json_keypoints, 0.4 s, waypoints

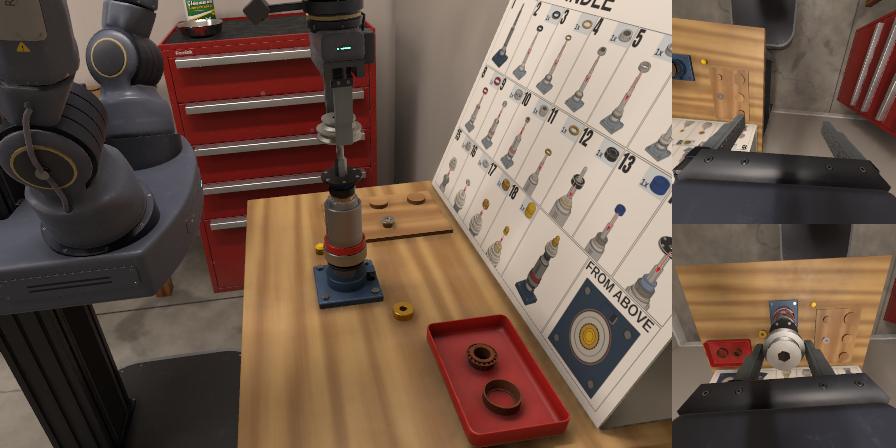R 414 -225 259, 0 0 -100, -4 100 0, 57. L 452 185 342, 0 0 -100, 0 100 0, 110. Base. Camera 337 -831 481, 9 85 -52, 99 -14 -5
{"right": {"points": [414.4, -224.6, 379.2, 415.7, -263.4, 259.3, 412.7, -186.3, 259.1]}, "left": {"points": [451.9, 184.6, 461.7, 451.7, 249.5, 341.7, 451.7, 119.5, 341.7]}, "base": [0.0, 0.0, 0.000]}

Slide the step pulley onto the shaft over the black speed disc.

{"right": {"points": [414.6, -224.8, 345.2, 415.5, -258.7, 225.3, 413.5, -191.4, 225.2]}}
